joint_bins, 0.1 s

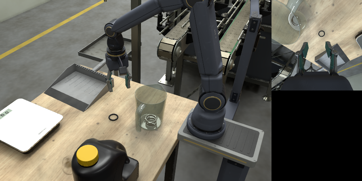R joints -18 10 -15 115 3 57 45, 444 28 167, -3 0 -100, 69 73 -2, 55. Camera -18 732 782, 39 -70 -60, -88 -48 0

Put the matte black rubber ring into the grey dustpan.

129 139 129 130 132 115 126 145
